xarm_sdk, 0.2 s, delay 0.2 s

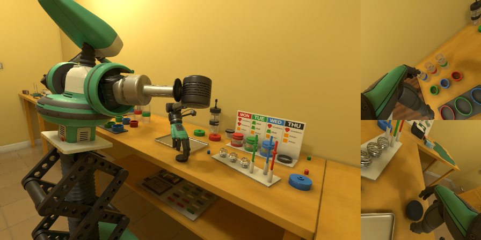R 310 -331 39, 0 0 -100, -49 -87 0, 72, tips 15 3 124, 24 90 126, 7 90 125, -10 40 66, -21 39 60. L 378 382 340, 0 0 -100, -100 0 0, 96, tips 15 12 123, 21 -106 124, 4 -106 125, -13 -107 122, -28 -104 102. Base. Camera -322 -833 408, 75 62 -25, 64 -76 5
right.set_servo_cartesian([309.6, -331.4, 39.1, -179.9, -0.1, -29.6])
right.set_gripper_position(640)
right.move_thumb(14.7, 2.7, 124.4)
right.move_index(23.6, 89.7, 125.8)
right.move_middle(6.6, 90.4, 125.1)
right.move_ring(-9.9, 40.3, 66.0)
right.move_little(-21.4, 38.7, 59.8)
left.set_servo_cartesian([378.1, 381.7, 340.2, -180.0, 0.0, -90.0])
left.set_gripper_position(850)
left.move_thumb(15.0, 12.0, 123.1)
left.move_index(21.1, -105.7, 124.2)
left.move_middle(4.0, -106.2, 125.3)
left.move_ring(-12.5, -106.9, 121.5)
left.move_little(-28.2, -104.4, 102.2)
base.move(0.0, 0.0, 0.0)

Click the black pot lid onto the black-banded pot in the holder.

right.set_servo_cartesian([310.7, -332.4, 17.9, -179.9, -0.1, -29.5])
right.set_gripper_position(526)
right.move_thumb(14.9, 10.7, 124.4)
right.move_index(23.6, 85.1, 125.8)
right.move_middle(6.5, 82.1, 125.1)
right.move_ring(-9.9, 40.2, 65.8)
right.move_little(-21.0, 38.9, 59.1)
left.set_servo_cartesian([378.2, 381.6, 340.2, -180.0, 0.0, -90.0])
